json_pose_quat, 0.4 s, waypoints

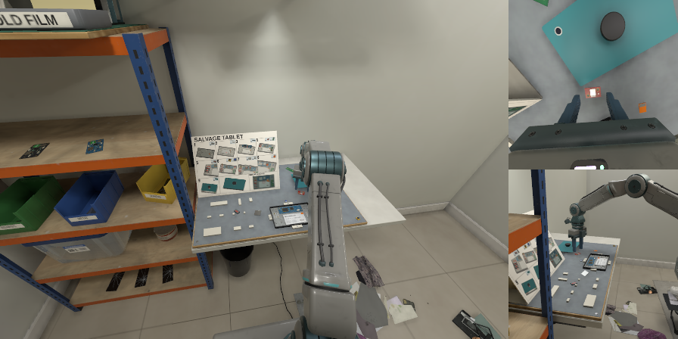R 703 -218 50, 0 -1 -100, -42 -91 1, 49. Base. Camera 21 137 733, 78 -12 -61, -16 -99 0
{"arm": {"position": [0.703, -0.218, 0.050], "rotation": [0.003, 0.976, -0.216, -0.001], "gripper": 0.049}, "base": [0.000, 0.000, 0.000]}

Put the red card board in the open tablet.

{"arm": {"position": [0.704, -0.219, 0.048], "rotation": [0.003, 0.977, -0.213, 0.002]}}
